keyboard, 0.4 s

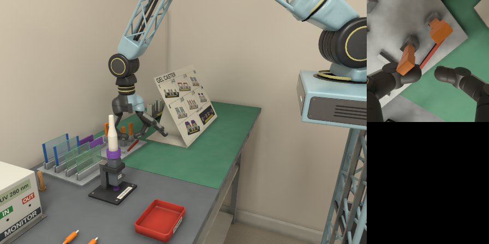R -187 418 949, 4 100 2, 95 -5 31, 17, tips 0 -21 158, 30 125 157, 0 19 160, -30 124 157. Base. Camera 468, 1 34 94, 100 -3 0

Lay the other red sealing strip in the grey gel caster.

> d1 f30 x1
